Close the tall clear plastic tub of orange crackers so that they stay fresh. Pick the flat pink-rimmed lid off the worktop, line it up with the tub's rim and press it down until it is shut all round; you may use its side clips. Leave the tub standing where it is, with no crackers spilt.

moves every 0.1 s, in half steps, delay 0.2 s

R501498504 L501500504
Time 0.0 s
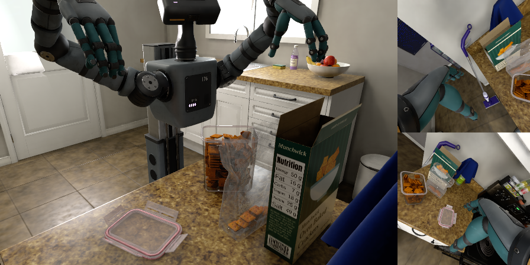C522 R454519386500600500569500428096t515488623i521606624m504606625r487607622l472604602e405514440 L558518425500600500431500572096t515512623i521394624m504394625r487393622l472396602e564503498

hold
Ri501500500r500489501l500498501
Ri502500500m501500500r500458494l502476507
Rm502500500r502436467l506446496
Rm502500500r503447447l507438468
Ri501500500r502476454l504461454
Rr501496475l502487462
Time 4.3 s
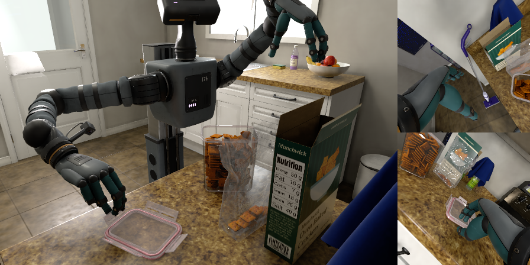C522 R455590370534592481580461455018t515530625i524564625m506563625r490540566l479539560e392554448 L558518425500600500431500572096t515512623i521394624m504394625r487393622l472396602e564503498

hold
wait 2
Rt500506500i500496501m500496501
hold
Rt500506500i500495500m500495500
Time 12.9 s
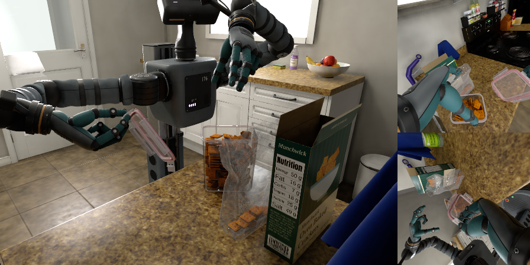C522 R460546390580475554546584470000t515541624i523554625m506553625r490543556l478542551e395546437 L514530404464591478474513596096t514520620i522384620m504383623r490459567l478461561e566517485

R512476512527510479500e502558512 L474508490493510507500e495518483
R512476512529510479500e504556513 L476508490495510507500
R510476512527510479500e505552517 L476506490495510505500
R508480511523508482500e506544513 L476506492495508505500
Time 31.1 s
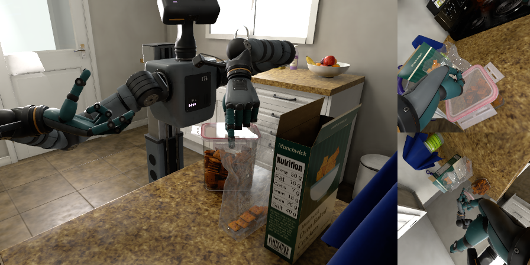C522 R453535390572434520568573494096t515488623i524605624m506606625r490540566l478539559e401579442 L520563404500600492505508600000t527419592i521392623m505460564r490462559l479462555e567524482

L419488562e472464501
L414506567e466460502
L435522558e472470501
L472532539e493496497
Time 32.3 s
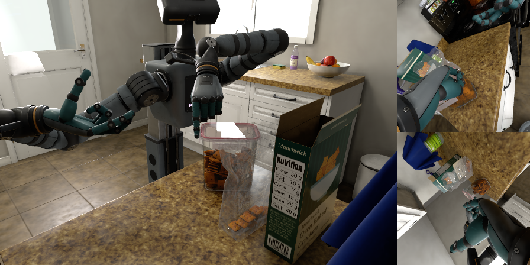C522 R453535390572434520568573494096t515488623i524605624m506606625r490540566l478539559e401579442 L501563420499600493505507600000t527420592i521395624m505460564r490462559l479462555e562515483

L578504568472500503500i500501500
L587524571470500501500e585534597
L570536553478500500500e564538579
L541540526
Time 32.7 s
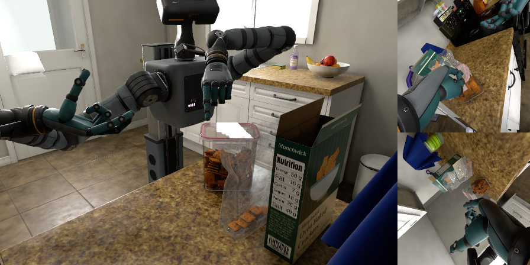C522 R453535390572434520568573494096t515488623i524605624m506606625r490540566l478539559e401579442 L510557430499598480505520598000t527419592i521394624m505460564r490462559l479462555e573514496

L518536501
L505528491
L501516492
L502510498
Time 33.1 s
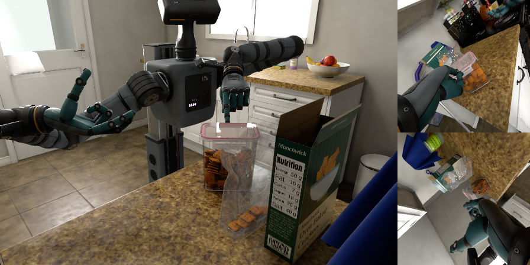C522 R453535390572434520568573494096t515488623i524605624m506606625r490540566l478539559e401579442 L521565436499595470505530595000t527420592i521395624m505460564r490462559l479462555e583522506

L502494502i500501501
L501466504
L499454506
L499472508
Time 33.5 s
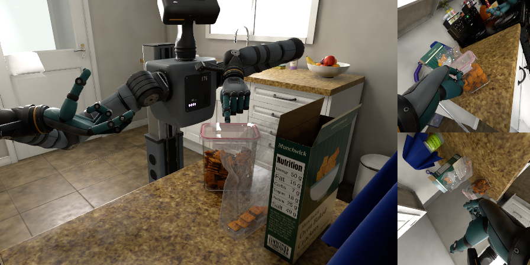C522 R453535390572434520568573494096t515488623i524605624m506606625r490540566l478539559e401579442 L521565434499595470505530595000t527420592i521394624m505460564r490462559l479462555e583523505

Lt501498496
hold
hold
hold
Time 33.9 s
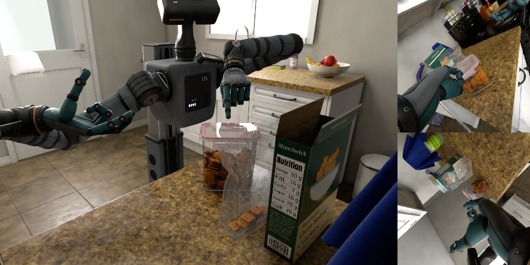C522 R453535390572434520568573494096t515488623i524605624m506606625r490540566l478539559e401579442 L521560435499596471505529595000t527419590i520394624m505460564r490462559l479462555e582520507

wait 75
Li500502501
Li501503501
hold
hold
Li500504501
hold
Li500504501
Li500504501
Li500504501
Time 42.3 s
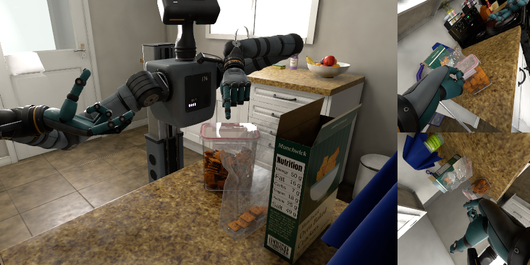C522 R453535390572434520568573494096t515488623i524605624m506606625r490540566l478539559e401579442 L521560435499596471505529595000t528419590i521399625m505460564r490462559l479462555e582520507

Li500504501
Li500504501
hold
Li500504501
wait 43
L500496500502500502500
L502478486514500500500
L500462465526502498500
L496464440530502499500
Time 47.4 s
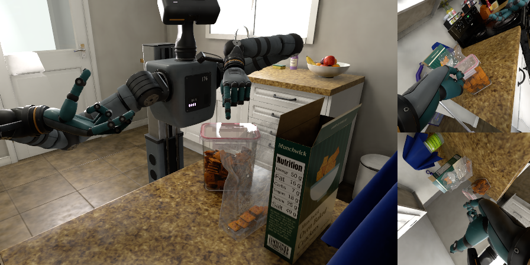C522 R453535390572434520568573494096t515488623i524605624m506606625r490540566l478539559e401579442 L521559435498596471505529596000t528419590i521400626m505460564r490462559l479462555e582520507

L495472420532500499500
L496482415530500499500
L499488419524500500500
L500494425522500498500e425496429
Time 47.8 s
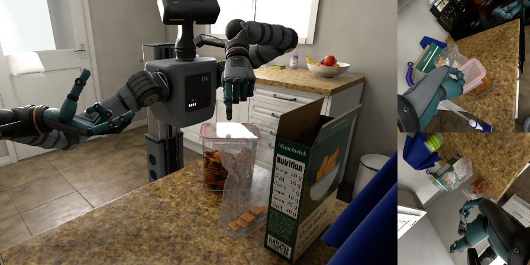C522 R453535389572434520568573494096t515488623i524605624m506606625r490540566l478539559e401579442 L520552420500600497506503600000t528419590i521400626m505460564r490462559l479462555e573515495

L501500433522498498500e419494439
L500506441520498499500e417508441
L501516455516500497500
L500528478508500499500
